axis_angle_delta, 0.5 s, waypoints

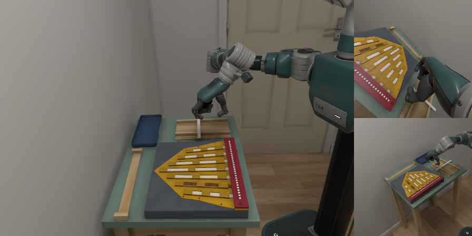R 468 -126 999, 0 0 -100, 99 -16 0, 30, tips 16 16 108, 16 78 109, 7 43 75, -10 40 66, -22 39 59. Base. Camera 813 617 1472, -25 -83 -49, -94 33 -7

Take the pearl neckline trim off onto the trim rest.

position: -0.6 7.8 -3.4; rotation: 0.00 0.01 -1.00 7.2; gripper: 1.5; thumb: 0.0 0.7 -0.2; index: 0.1 -0.6 -0.3; middle: 0.0 0.0 -0.3; ring: 0.0 0.1 -0.3; little: 0.1 0.1 -0.2
base: 0.0 0.0 0.0
